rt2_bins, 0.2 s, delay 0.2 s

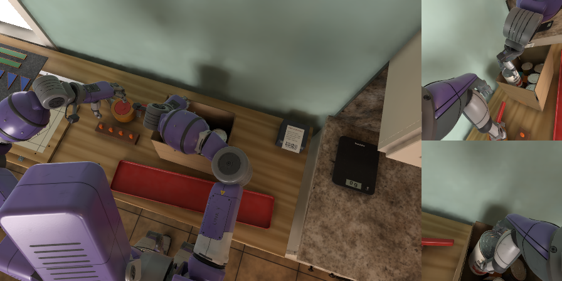R 528 89 256, 3 14 -99, 96 -27 -1, 64, tips 15 12 125, 21 91 126, 4 92 125, -13 87 121. L 436 262 368, 0 0 -100, -85 53 0, 82, tips 15 2 124, 21 -95 126, 4 -95 126, -13 -96 122. Base. Camera 132 -187 1219, 33 10 -94, 31 -95 1

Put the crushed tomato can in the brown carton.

0 129 129 100 128 128 128 123 128 128 128 128 128 128 128 128 128 128 128 128 128 128 128 128 128 128 36 128 128 128 128 128 128 128 128 128 128 128 128 128 128 128
